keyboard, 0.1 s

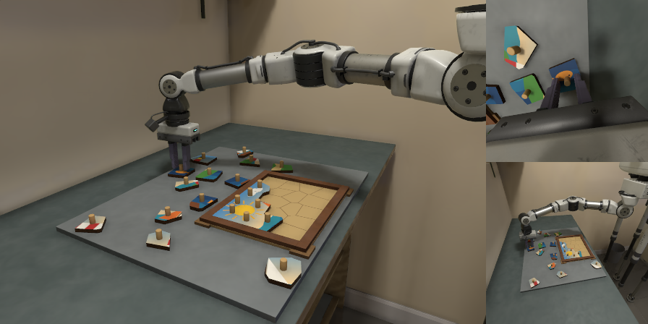R -182 350 926, 0 100 0, -90 0 44, 28. Base. Camera 390, -1 35 94, 100 1 0

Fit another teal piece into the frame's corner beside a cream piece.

> x27
